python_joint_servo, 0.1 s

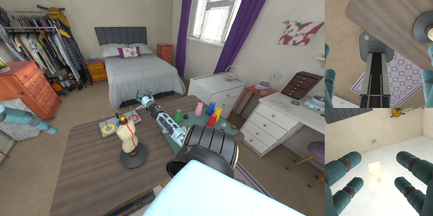R joints -1 26 24 89 -44 -6 -8, 574 -585 203, 88 -46 11, 43 87 24, 40, tips 19 -28 131, 19 28 131, -19 28 131, -19 -29 131. L joints 129 6 -100 71 -52 98 -26, 452 -15 404, 0 0 -100, 0 -100 0, 112, tips 19 66 131, 19 -66 131, -19 -66 131, -19 66 131. Torso joints 782. Base. Head -60 39. Camera 107 -65 623, 38 -67 -64, -87 -50 1
right.servo_j([-0.020, 0.453, 0.417, 1.562, -0.771, -0.106, -0.136])
right.gripper.move(0.040)
right.move_thumb(0.019, -0.028, 0.131)
right.move_index(0.019, 0.028, 0.131)
right.move_middle(-0.019, 0.028, 0.131)
right.move_ring(-0.019, -0.029, 0.131)
left.servo_j([2.250, 0.101, -1.746, 1.235, -0.912, 1.707, -0.452])
left.gripper.move(0.112)
left.move_thumb(0.019, 0.066, 0.131)
left.move_index(0.019, -0.066, 0.131)
left.move_middle(-0.019, -0.066, 0.131)
left.move_ring(-0.019, 0.066, 0.131)
torso.move(0.782)
base.move(0.000, 0.000, 0.000)
head.move(-1.051, 0.689)

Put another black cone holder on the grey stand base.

right.servo_j([-0.099, 0.481, 0.474, 1.651, -0.537, -0.315, -0.009])
right.gripper.move(0.041)
right.move_index(0.019, 0.029, 0.131)
right.move_ring(-0.019, -0.028, 0.131)
left.servo_j([2.250, 0.103, -1.746, 1.238, -0.912, 1.707, -0.451])
head.move(-1.050, 0.690)
